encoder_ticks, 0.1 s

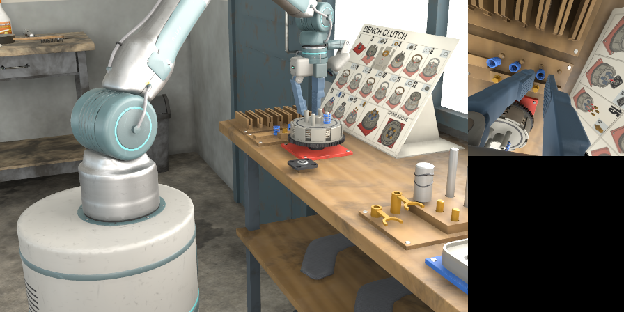R joints -17 38 81 -1 61 118, 635 177 51, 0 -1 -100, 98 -20 0, 21. Torso joints 84. Base. Camera -291 -1059 437, 46 83 -31, 87 -49 -3
1860,2479,2970,2039,2742,3393,21,84,0,0,2048

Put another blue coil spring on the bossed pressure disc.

1860,2488,2979,2038,2724,3394,26,84,0,0,2048
